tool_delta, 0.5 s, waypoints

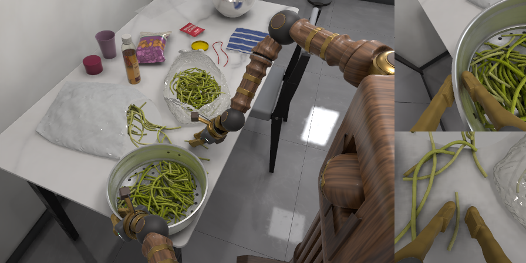R -7 862 738, -54 79 30, 49 0 87, 18. L -216 813 419, -55 66 51, 68 -1 74, 7. Camera 880, 0 74 67, 100 0 0

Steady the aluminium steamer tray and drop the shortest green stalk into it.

R498501503500500500482 L500501501500499501499
